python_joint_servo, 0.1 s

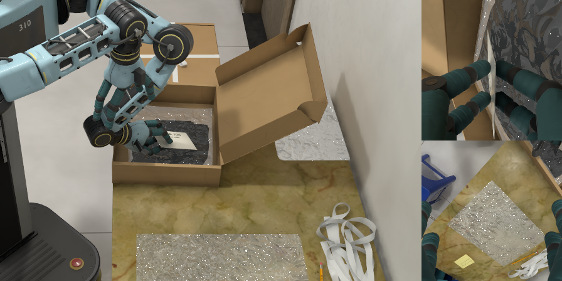R joints 112 2 -87 80 111 -98 -10, 406 72 424, 0 0 -100, 0 100 0, 112, tips 19 -66 131, 19 66 131, -19 66 131, -19 -66 131. L joints 77 23 -147 114 -134 106 5, 310 326 67, 33 81 -49, -18 -45 -87, 1, tips 19 8 130, 19 -9 131, -19 -8 131, -19 9 130. Torso joints 749. Camera 1192 -725 1453, -40 58 -71, 76 64 9
right.servo_j([1.962, 0.040, -1.511, 1.395, 1.944, -1.708, -0.178])
right.gripper.move(0.112)
right.move_thumb(0.019, -0.066, 0.131)
right.move_index(0.019, 0.066, 0.131)
right.move_middle(-0.019, 0.066, 0.131)
right.move_ring(-0.019, -0.066, 0.131)
left.servo_j([1.337, 0.410, -2.559, 1.984, -2.337, 1.849, 0.086])
left.gripper.move(0.001)
left.move_thumb(0.019, 0.008, 0.130)
left.move_index(0.019, -0.009, 0.131)
left.move_middle(-0.019, -0.008, 0.131)
left.move_ring(-0.019, 0.009, 0.130)
torso.move(0.749)

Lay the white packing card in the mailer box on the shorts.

left.servo_j([1.378, 0.458, -2.550, 2.046, -2.356, 1.770, 0.065])
left.gripper.move(0.034)
left.move_thumb(0.019, 0.028, 0.130)
left.move_index(0.019, -0.029, 0.131)
left.move_middle(-0.019, -0.028, 0.131)
left.move_ring(-0.019, 0.028, 0.130)
